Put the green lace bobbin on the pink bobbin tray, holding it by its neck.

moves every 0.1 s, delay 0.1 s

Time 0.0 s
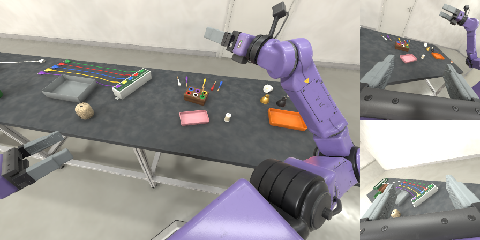C550 R528546377442507581578533553094e610597294 L427580299570510570570472434094e378555179

hold
R500507502499500498500
R501518507497500496500
R503536514494499491500
R505554521491498487460
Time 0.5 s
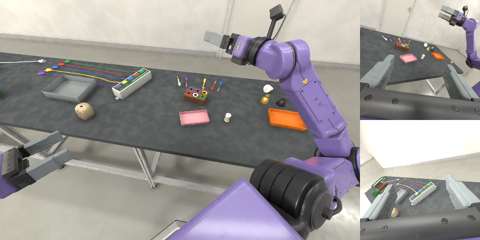C550 R528550379442510581579532552094e611597294 L427580299570510570570472434094e378555179

R507567526488498484460
R508573528487498482460
R508574528487499481476
R508574527487499481500
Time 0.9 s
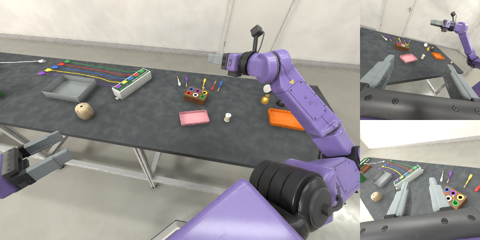C550 R530574388445533576583522551030e612596292 L427580299570510570570472434094e378555179

R508574526487499482500
R509574527487498482500
R509573527487498482500
R509572526487498482500
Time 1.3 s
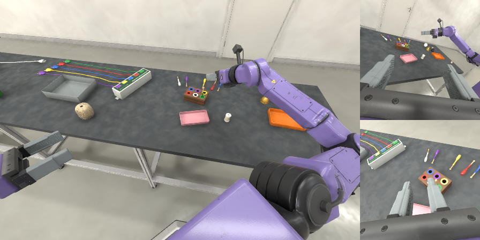C550 R533601398453557568586511550030e612589297 L427580299570510570570472434094e378555179

R508562522489499484500
R506547517492499487500
R504528510495500492500
R502512505
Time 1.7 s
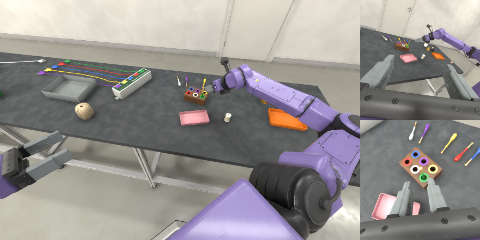C551 R536623406464573559586501551030e608581307 L427580299570510570570472434094e378555179

R501503501
hold
hold
R499501501
R496507507
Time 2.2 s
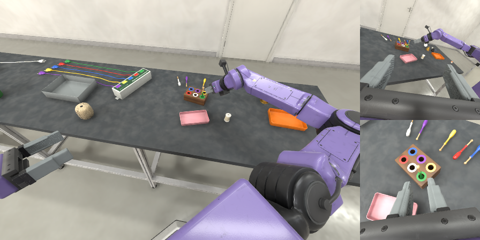C550 R536624406466574558586500551030e607579309 L427580299570510570570472434094e378555179

R493514513
R490520518
R490521519
R491519516
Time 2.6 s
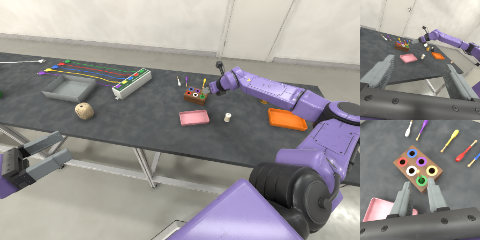C550 R533630411466574558586500551030e604576313 L427580299570510570570472434094e378555179

R493514512
R496510507
R498506505
hold
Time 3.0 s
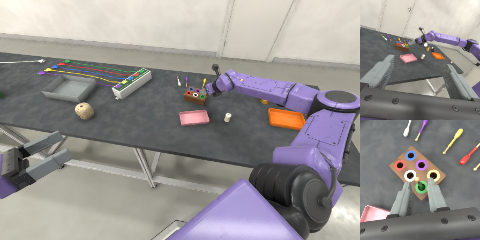C550 R531635415466574558586500551030e599571319 L427580299570510570570472434094e378555179

hold
hold
R500499500500499500470
hold
hold
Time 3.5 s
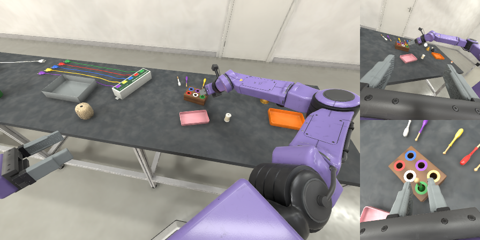C550 R531635416466574558586500551021e599571320 L427580299570510570570472434094e378555179

hold
hold
hold
R500494499
R500487500
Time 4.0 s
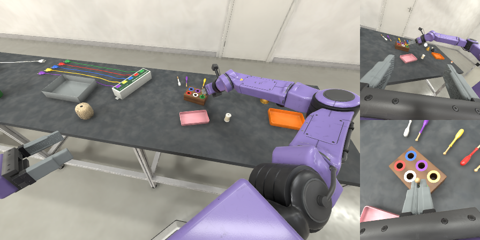C550 R531635416465574558586500551003e599571320 L427580299570510570570472434094e378555179

R500476500
R499470499500500499500
R498469497502499496500
R496473494505498491500
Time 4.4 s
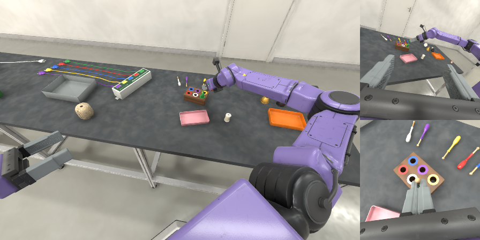C550 R531626416466574558586500551003e600571319 L427580299570510570570472434094e378555179

R494480489509496480500
R491486483512493470500
R488492477511490458500
R486498472508489449500
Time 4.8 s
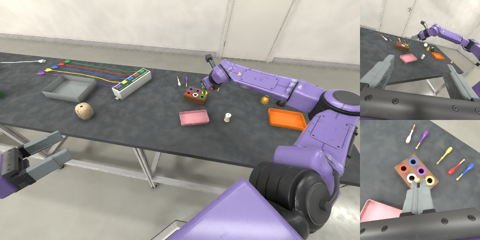C550 R528619411481574565578471555003e600571318 L427580299570510570570472434094e378555179

R484508469501488443500
R483517467493488441500e433453539
R482528467483488443500
R482534466474488445500
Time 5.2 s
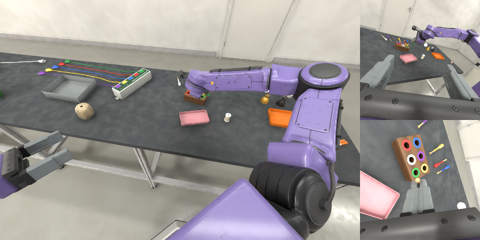C550 R523623400523572566533431564003e586558329 L427580299570510570570472434094e378555179

R481538467465489450500
R480539468459490457500
R481538471457492467500
R484535475460493477500
